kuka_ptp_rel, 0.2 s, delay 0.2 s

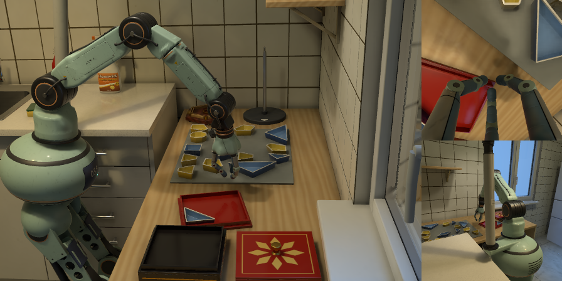R joints 7 46 87 14 39 -25, 566 -42 76, 7 13 -99, 99 11 8, 19, tips 0 -17 146, 15 9 146, -15 9 147. Torso joints 294. Base. Camera 698 -1670 876, -11 92 -38, 99 10 -4

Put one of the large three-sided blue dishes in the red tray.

PTP_REL {A1 -3.64, A2 2.19, A3 -3.07, A4 -1.16, A5 -0.32, A6 10.44}
SET_index({index_x -0.1, index_y -1.0, index_z 0.0})
